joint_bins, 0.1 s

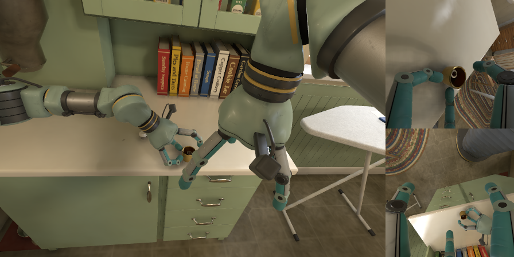R joints 115 24 -92 81 -113 126 105, 523 -118 229, 0 0 -100, 0 100 0, 142, tips 0 -82 147, 71 41 147, -71 41 147. L joints 73 33 -74 89 -130 65 -8, 657 75 19, 48 -46 -74, 51 -54 67, 52, tips 0 57 143, 19 -11 132, -20 -11 133. Torso joints 315. Camera 303 -169 478, 65 42 -64, 62 -77 13

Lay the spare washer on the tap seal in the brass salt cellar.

128 128 128 128 128 128 128 255 128 128 128 128 128 128 128 128 128 129 127 128 127 128 128 128 95 128 128 129 128 128 128 128 128 128 128
